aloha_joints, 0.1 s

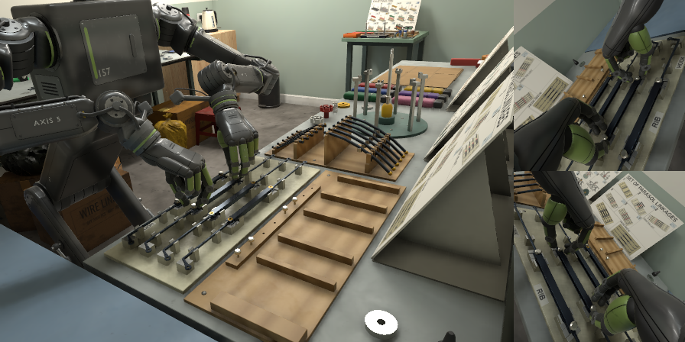R joints 61 57 -78 125 43 -58 46, 431 -140 45, 4 3 -100, 86 50 5, 13, tips 14 33 124, 24 61 125, 6 61 125, -10 41 60, -22 40 55. L joints 54 29 -72 119 32 -78 51, 428 7 45, 4 -2 -100, -87 50 -5, 15, tips 15 -32 124, 24 -62 125, 6 -62 125, -10 -41 63, -22 -40 56. Torso joints 366. Base. Camera 934 -618 420, -52 74 -43, 83 56 -6
[0.947, 0.514, -1.251, 2.080, 0.550, -1.361, 0.891, 0.15, 0.015, -0.032, 0.124, 0.024, -0.062, 0.125, 0.006, -0.062, 0.125, -0.010, -0.041, 0.063, -0.022, -0.040, 0.056, 1.060, 0.988, -1.361, 2.190, 0.743, -1.014, 0.797, 0.14, 0.014, 0.033, 0.124, 0.024, 0.061, 0.125, 0.006, 0.061, 0.125, -0.010, 0.041, 0.060, -0.022, 0.040, 0.055, 0.366, 0.000, 0.000, 0.000]

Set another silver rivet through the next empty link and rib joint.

[0.975, 0.502, -1.231, 2.052, 0.588, -1.365, 0.868, 0.15, 0.015, -0.033, 0.124, 0.023, -0.061, 0.125, 0.006, -0.062, 0.125, -0.010, -0.041, 0.065, -0.022, -0.040, 0.058, 1.091, 0.982, -1.347, 2.164, 0.796, -1.018, 0.762, 0.14, 0.014, 0.033, 0.125, 0.024, 0.061, 0.126, 0.006, 0.062, 0.125, -0.010, 0.040, 0.065, -0.022, 0.040, 0.057, 0.366, 0.000, 0.000, 0.000]
